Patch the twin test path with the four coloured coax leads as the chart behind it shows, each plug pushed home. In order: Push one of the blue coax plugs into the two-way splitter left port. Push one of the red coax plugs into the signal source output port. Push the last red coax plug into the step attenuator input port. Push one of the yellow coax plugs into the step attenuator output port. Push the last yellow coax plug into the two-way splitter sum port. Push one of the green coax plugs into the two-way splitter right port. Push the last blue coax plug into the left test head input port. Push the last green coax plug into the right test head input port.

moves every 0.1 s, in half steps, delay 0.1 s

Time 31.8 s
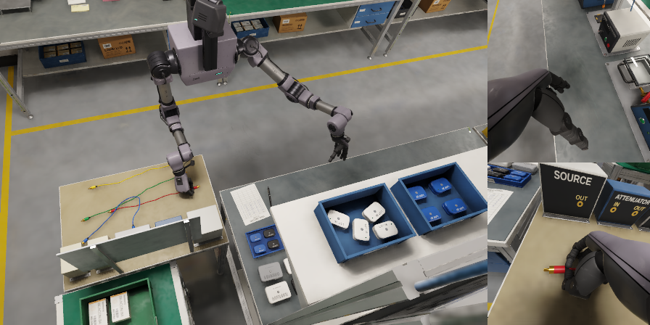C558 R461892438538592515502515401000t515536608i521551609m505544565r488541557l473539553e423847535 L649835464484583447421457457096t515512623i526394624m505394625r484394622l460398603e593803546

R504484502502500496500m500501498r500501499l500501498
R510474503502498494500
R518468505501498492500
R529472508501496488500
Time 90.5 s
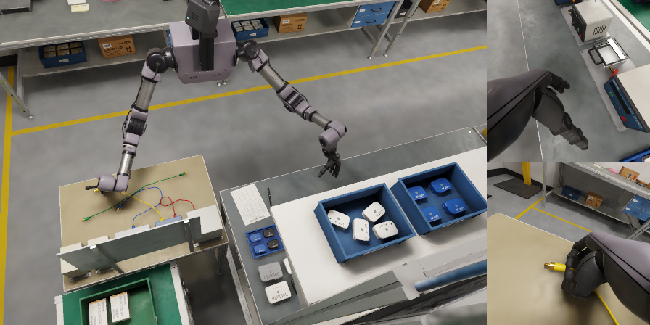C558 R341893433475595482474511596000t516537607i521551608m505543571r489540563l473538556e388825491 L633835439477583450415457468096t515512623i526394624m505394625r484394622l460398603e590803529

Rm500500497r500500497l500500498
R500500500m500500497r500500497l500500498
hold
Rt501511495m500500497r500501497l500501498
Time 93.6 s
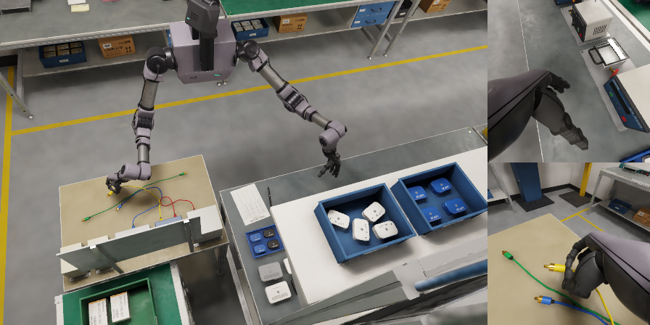C558 R367873420485589457423517562000t516537608i521551609m505545563r488543555l472540551e397837505 L633836439477583450415457468096t515512623i526394624m505394625r484394622l460398603e590803529

R563498465502462500500
R561504465506464500500
R563510463508464499500
R563516465512466499500
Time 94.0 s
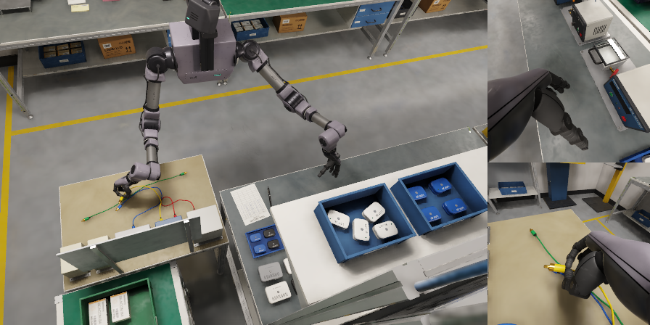C558 R380873412497590457409515539000t516537608i521551609m505545563r488543555l472540551e406838503 L633836439477583450415457468096t515512623i526394624m505394625r484394622l460398603e590803529

R561518465514466501500
R561522461514466501500
R559522459512466501500
R553522458510468501500
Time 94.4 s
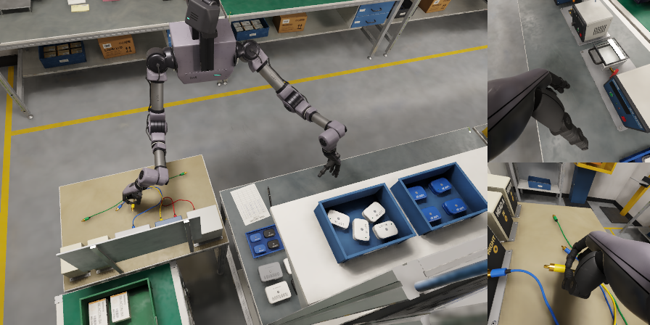C558 R394877404506594467402512517000t516537608i521551609m505545563r488543555l472540551e416835497 L633835439477583450415457468096t515512623i526394624m505394625r484394622l460398603e590803529

R543520456508470503500
R531518459506476502500
R517514466502484500500
R507508481
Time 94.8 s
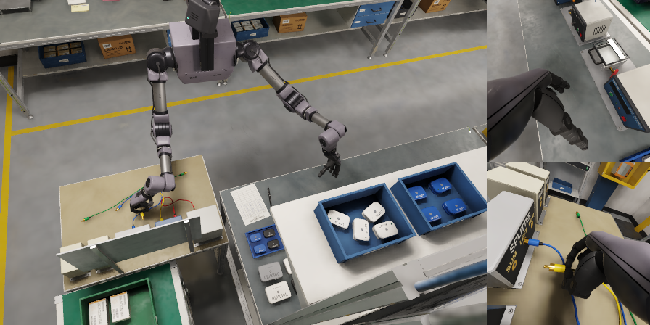C558 R402881396511596475401510498000t516537608i521551609m505545563r488543555l472540551e421831490 L633835439477583450415457468096t515512623i526394624m505394625r484394622l460398603e590803529

hold
hold
hold
R503498490500502500500
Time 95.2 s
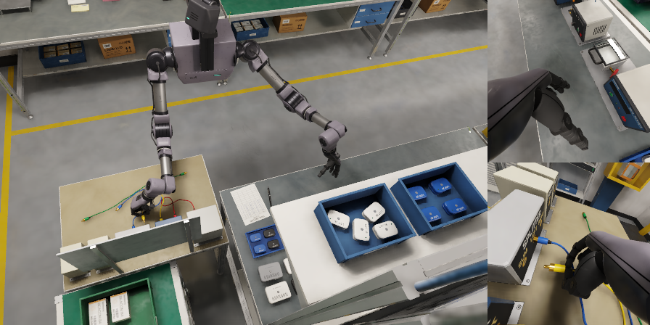C558 R403882395511596475401511496000t516537608i521551609m505545563r488543555l472540551e421831490 L633836439477583450415457468096t515512623i526394624m505394625r484394622l460398603e590803529

R508498479
R510496473502504502500
R508496477502504502500
R508496479502504500500
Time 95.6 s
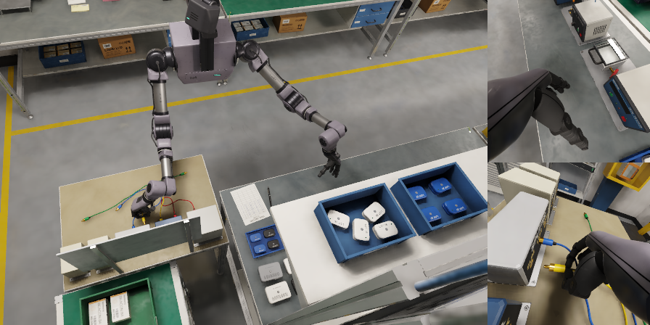C558 R404882391510596475401510498000t516537608i521551609m505545563r488543555l472540551e424826484 L633835439477583450415457468096t515512623i526394624m505394625r484394622l460398603e590803529

R507500483502504500500
R505498486
R505498488
R503500492
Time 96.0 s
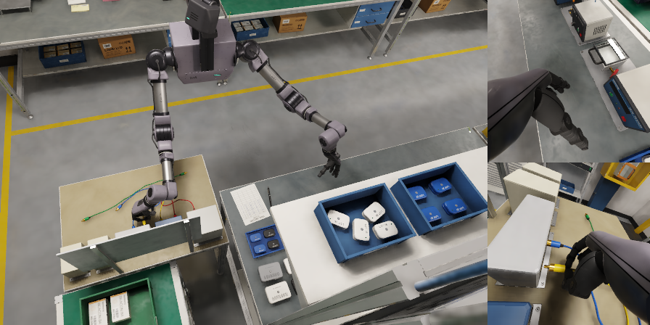C558 R405881387509597476400510500000t516537608i521551609m505545563r488543555l472540551e426822480 L633835439477583449415457468096t515512623i526394624m505394625r484394622l460398603e590803529

R505498490
R507496487
R509494485
R509494483498500500500
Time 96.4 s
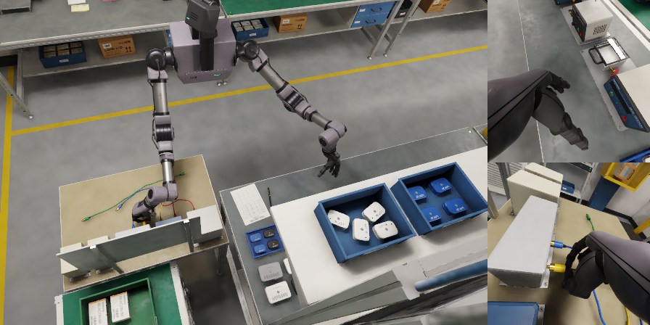C558 R406881386509597477400510501000t515537608i521551609m505545563r488543555l472540551e426820478 L633836440477583450415457468096t515512623i526394624m505394625r484394622l460398603e590803529

R511492481
R510490479
R512488477
R512488477
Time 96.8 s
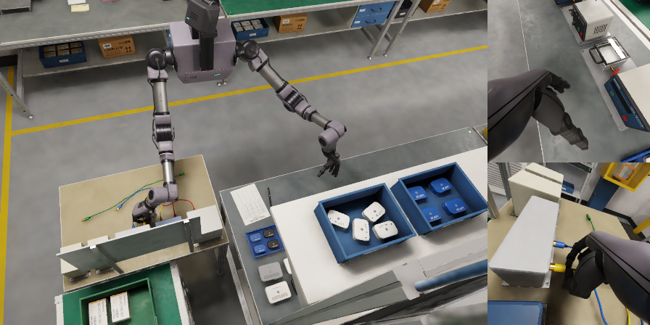C558 R406881385509597476400509501000t515537608i521551609m505545563r488543555l472540551e427818476 L633836440477583450415457468096t515512623i526394624m505394625r484394622l460398603e590803529

R510488479
R510490479
hold
R507492485
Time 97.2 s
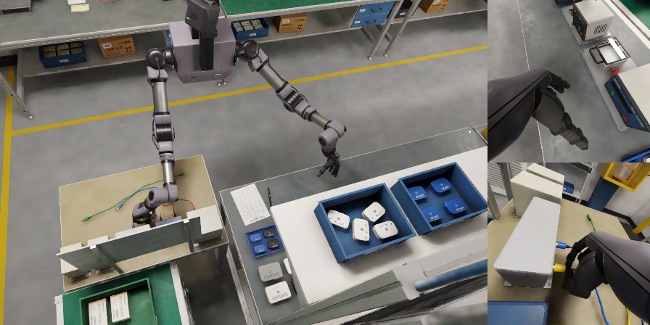C558 R406881385509597477400509501000t515538608i521552609m505545563r488543555l472540551e428817475 L633836440477583450415457468096t515512623i526394624m505394625r484394622l460398603e590803529

R503496492
R502498496
R500498498
hold
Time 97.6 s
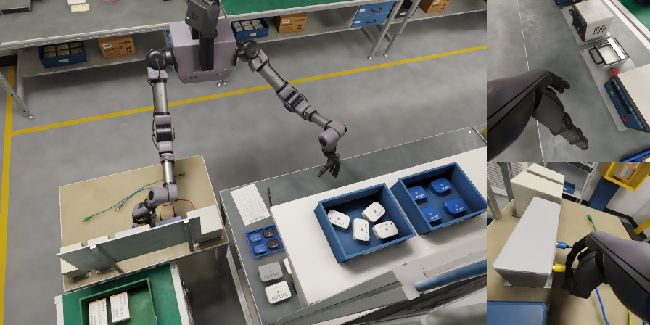C558 R406881385509597476400510501000t515538608i521552609m505545563r488543555l472540551e427819477 L633836440477583450415457468096t515512623i526394624m505394625r484394622l460398603e590803529

hold
hold
Rt502510494i500491493m500500502r500499503l500499502
R500500500t501499498i501503498m500499507r500499505l501497505
Rt500492501i501512500m500499509r500497507l500499505
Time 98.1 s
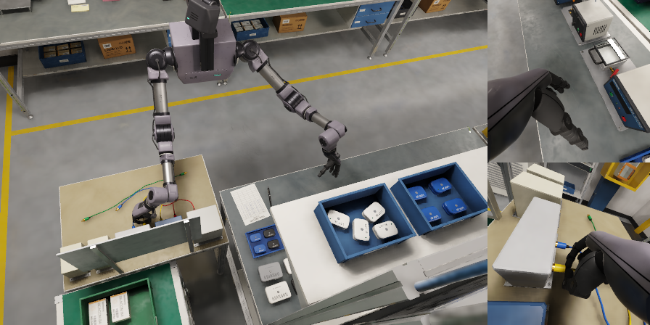C558 R406881385509597476400510501000t515537608i521552609m505544564r488542557l472540552e427819477 L633836439477583450415457468096t515512623i526394624m505394625r484394622l460398603e590803529

Rt500490501i501513501m500500506r500498507l500498506
Rm500500505r500499505
Rt500497500i500503500r500500503l500499503
hold
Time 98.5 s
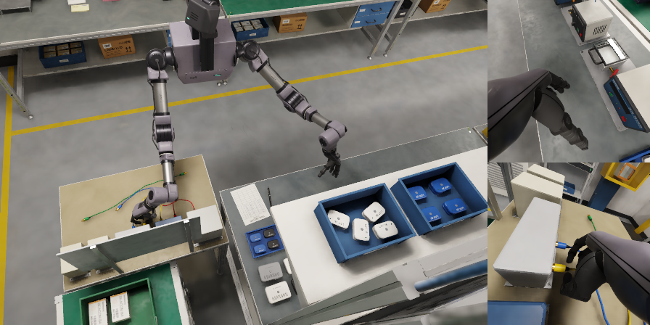C558 R406881385509597476400510501011t515528608i523565610m505543574r489540565l473537559e427819477 L633835439477583450415457468096t515512623i526394624m505394625r484394622l460398603e590803529

Ri500499500
hold
R498500502
R498500504
R498496504
R498482504500496500500
